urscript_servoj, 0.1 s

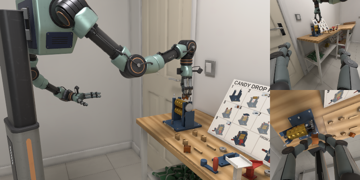R joints 38 16 70 13 -108 117, 589 -369 1045, -1 -1 -100, -54 -84 1, 14, tips 0 -16 145, 12 16 146, -12 15 146. L joints -12 24 64 -54 79 132, 373 225 931, 44 -90 -2, -88 -43 -19, 126, tips 0 75 145, 12 -74 147, -12 -74 147. Torso joints 886. Base. Camera -316 -1098 1339, 60 76 -23, 78 -62 -2
servoj([0.6564, 0.2854, 1.2215, 0.2241, -1.8931, 2.0372]) # right
rq_move(227) # right
set_thumb([0.000, -0.016, 0.145]) # right
set_index([0.012, 0.016, 0.146]) # right
set_middle([-0.012, 0.015, 0.146]) # right
servoj([-0.2130, 0.4174, 1.1100, -0.9365, 1.3743, 2.3077]) # left
rq_move(0) # left
set_thumb([0.000, 0.075, 0.145]) # left
set_index([0.012, -0.074, 0.147]) # left
set_middle([-0.012, -0.074, 0.147]) # left
set_torso([0.886])
set_base([0.000, 0.000, 0.0000])

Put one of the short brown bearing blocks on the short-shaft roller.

servoj([0.7437, 0.1803, 1.1695, 0.1217, -1.9237, 1.9305]) # right
rq_move(255) # right
set_thumb([0.000, 0.002, 0.136]) # right
set_index([0.012, 0.001, 0.140]) # right
set_middle([-0.012, -0.001, 0.140]) # right
set_base([0.000, 0.000, 0.0001])
